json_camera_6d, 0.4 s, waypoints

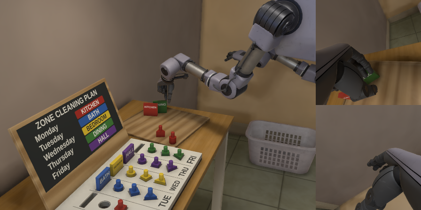R 429 -219 1939, -8 42 90, -60 -74 30, 96, tips 15 -12 123, 26 105 124, 5 106 125, -16 106 122, -40 102 103. L 55 -31 1763, 0 93 38, 13 37 -92, 25, tips 15 -27 124, 22 -67 125, 5 -67 125, -11 -40 66, -27 -37 59. Base. Camera 745, 0 -92 -38
{"right": {"position": [0.429, -0.219, 1.939], "rotation": [-0.795, 0.520, -0.313, -0.602, -0.742, 0.295], "gripper": 0.096, "thumb": [0.015, -0.012, 0.123], "index": [0.026, 0.105, 0.124], "middle": [0.005, 0.106, 0.125], "ring": [-0.016, 0.106, 0.122], "little": [-0.040, 0.102, 0.103]}, "left": {"position": [0.055, -0.031, 1.763], "rotation": [0.991, -0.046, 0.124, 0.132, 0.373, -0.918], "gripper": 0.025, "thumb": [0.015, -0.027, 0.124], "index": [0.022, -0.067, 0.125], "middle": [0.005, -0.067, 0.125], "ring": [-0.011, -0.040, 0.066], "little": [-0.027, -0.037, 0.059]}, "base": [0.000, 0.000, 0.000]}

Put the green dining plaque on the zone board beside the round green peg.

{"right": {"position": [0.429, -0.219, 1.939], "rotation": [-0.795, 0.520, -0.313, -0.602, -0.742, 0.295], "gripper": 0.096, "thumb": [0.015, -0.012, 0.123], "index": [0.026, 0.105, 0.124], "middle": [0.005, 0.106, 0.125], "ring": [-0.016, 0.106, 0.122], "little": [-0.040, 0.102, 0.103]}, "left": {"position": [0.011, -0.043, 1.804], "rotation": [0.991, -0.046, 0.124, 0.132, 0.373, -0.918], "gripper": 0.025, "thumb": [0.015, -0.026, 0.124], "index": [0.023, -0.067, 0.125], "middle": [0.005, -0.066, 0.125], "ring": [-0.012, -0.041, 0.065], "little": [-0.027, -0.037, 0.059]}, "base": [0.000, 0.000, 0.000]}
